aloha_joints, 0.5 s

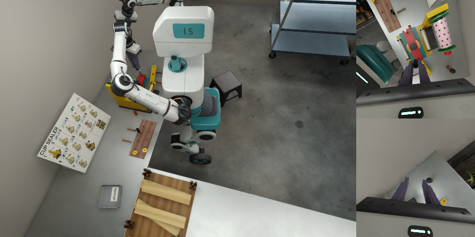R joints -26 109 54 108 -81 84 -86, 483 -382 311, 50 -1 -87, -75 -49 -43, 46. L joints 127 -4 -86 77 -54 99 -32, 336 -92 315, 0 1 -100, 89 -45 -1, 17. Torso joints 251. Base. Camera -50 710 1209, 11 -45 -89, -99 -6 -9
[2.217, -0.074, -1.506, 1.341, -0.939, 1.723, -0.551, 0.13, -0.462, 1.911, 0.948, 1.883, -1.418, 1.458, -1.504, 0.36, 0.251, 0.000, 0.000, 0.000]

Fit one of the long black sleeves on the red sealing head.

[2.190, -0.140, -1.524, 1.298, -0.970, 1.684, -0.546, 0.00, -0.462, 1.909, 0.948, 1.883, -1.418, 1.457, -1.506, 0.36, 0.251, 0.000, 0.000, 0.000]
